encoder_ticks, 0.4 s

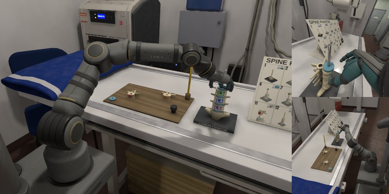R joints -12 50 -82 83 66 42 27, 523 -376 184, 56 0 -83, 0 -100 0, 40, tips 13 3 105, 13 76 106, 6 36 62. Torso joints 404. Base. Camera -239 -436 515, 78 41 -47, 47 -88 1
1913,2621,1110,2990,2798,2527,2352,40,13,3,105,13,76,106,6,36,62,404,0,0,2048

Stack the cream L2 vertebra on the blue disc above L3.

1709,2605,1044,3173,2812,2455,2338,41,13,3,105,13,76,106,6,36,62,404,0,0,2048
